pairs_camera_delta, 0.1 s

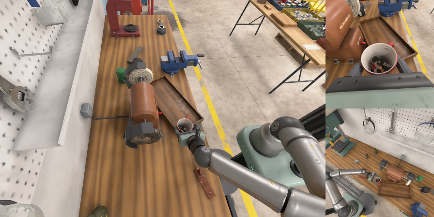R 107 96 761, -22 -39 90, 97 -15 18, 78. Camera 802, 7 -55 -83

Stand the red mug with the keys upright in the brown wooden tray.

position x=+2 y=-44 z=+26 rotation rx=+0.2 ry=-1.5 rz=-2.3 grip=-10
